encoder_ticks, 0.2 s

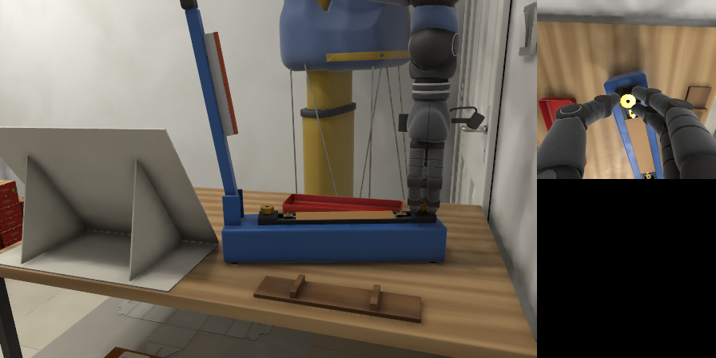R joints -13 85 -5 86 -72 -5 161, 498 -854 110, 0 0 -100, 25 -97 0, 18, tips 0 -22 176, 15 18 178, -15 19 178. Torso joints 913. Base. Camera 693 -1597 356, -57 78 -27, 81 58 -4
1905,3010,1994,3031,1224,1996,3881,18,0,-22,176,15,18,178,-15,19,178,913,0,0,2048

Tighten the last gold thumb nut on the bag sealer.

1902,3012,1996,3032,1226,1998,3879,23,0,-24,177,15,21,178,-15,22,178,913,0,0,2048
